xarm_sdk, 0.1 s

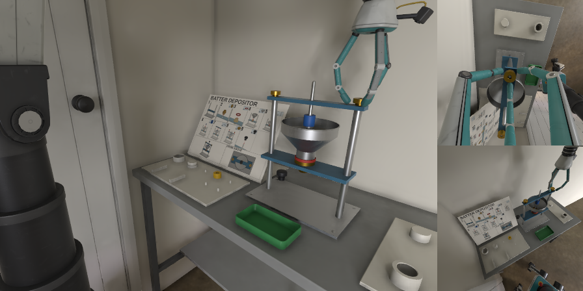R 439 -555 320, 0 0 -100, -70 72 0, 38, tips 0 -25 200, 22 12 199, -22 12 199. Base. Camera -224 -468 402, 88 36 -32, 38 -93 0
arm.set_servo_cartesian([438.5, -555.0, 320.3, -180.0, 0.2, -135.7])
arm.set_gripper_position(182)
arm.move_thumb(0.0, -25.4, 199.9)
arm.move_index(21.8, 12.5, 199.4)
arm.move_middle(-21.7, 12.3, 199.5)
base.move(0.0, 0.0, 0.0)

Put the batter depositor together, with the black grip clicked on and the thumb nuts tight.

arm.set_servo_cartesian([439.0, -555.5, 320.7, -180.0, 0.2, -135.7])
arm.set_gripper_position(167)
arm.move_thumb(0.0, -21.4, 199.9)
arm.move_index(19.8, 11.5, 199.4)
arm.move_middle(-19.7, 11.4, 199.5)
base.move(0.1, 0.1, 0.0)
